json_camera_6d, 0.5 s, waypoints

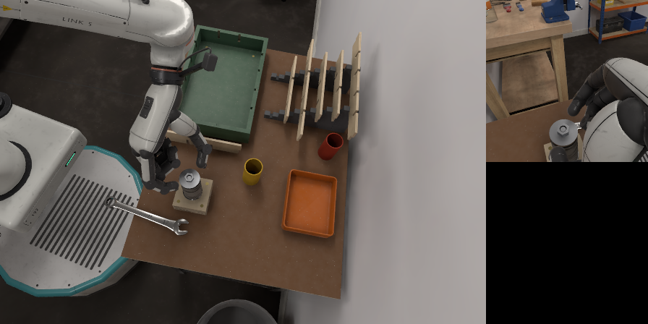R -114 30 668, 38 71 59, -70 64 -32, 32, tips 23 29 164, 22 102 162, 9 62 105, -14 58 94, -30 56 84. Camera 772, 7 -39 -92
{"arm": {"position": [-0.114, 0.030, 0.668], "rotation": [0.606, 0.290, -0.740, -0.697, 0.641, -0.320], "gripper": 0.032, "thumb": [0.023, 0.029, 0.164], "index": [0.022, 0.102, 0.162], "middle": [0.009, 0.062, 0.105], "ring": [-0.014, 0.058, 0.094], "little": [-0.030, 0.056, 0.084]}}

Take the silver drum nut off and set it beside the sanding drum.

{"arm": {"position": [-0.113, 0.040, 0.677], "rotation": [0.532, 0.468, -0.706, -0.820, 0.492, -0.292], "gripper": 0.034, "thumb": [0.021, 0.028, 0.161], "index": [0.021, 0.105, 0.163], "middle": [0.009, 0.062, 0.105], "ring": [-0.014, 0.058, 0.093], "little": [-0.031, 0.056, 0.084]}}
